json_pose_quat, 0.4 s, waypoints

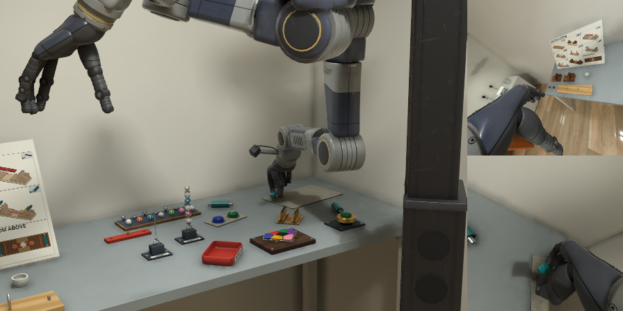R 317 -546 9, 0 0 -100, 48 -88 0, 9, tips 18 29 106, 18 63 108, 7 44 68, -10 41 60, -21 40 54. L 423 396 440, 0 0 -100, -100 0 0, 96, tips 15 12 123, 21 -106 124, 4 -106 125, -13 -107 122, -28 -104 102. Base. Camera -77 1244 586, 27 -93 -24, -96 -27 -3
{"right": {"position": [0.317, -0.546, 0.009], "rotation": [0.002, -0.968, -0.250, -0.001], "gripper": 0.009, "thumb": [0.018, 0.029, 0.106], "index": [0.018, 0.063, 0.108], "middle": [0.007, 0.044, 0.068], "ring": [-0.010, 0.041, 0.060], "little": [-0.021, 0.040, 0.054]}, "left": {"position": [0.423, 0.396, 0.440], "rotation": [0.000, 0.707, -0.707, -0.002], "gripper": 0.096, "thumb": [0.015, 0.012, 0.123], "index": [0.021, -0.106, 0.124], "middle": [0.004, -0.106, 0.125], "ring": [-0.013, -0.107, 0.122], "little": [-0.028, -0.104, 0.102]}, "base": [0.000, 0.000, 0.000]}

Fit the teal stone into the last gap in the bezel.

{"right": {"position": [0.317, -0.546, 0.013], "gripper": 0.006, "thumb": [0.018, 0.032, 0.105], "index": [0.018, 0.059, 0.106], "middle": [0.007, 0.044, 0.067]}, "left": {"rotation": [0.001, 0.707, -0.707, -0.001]}}
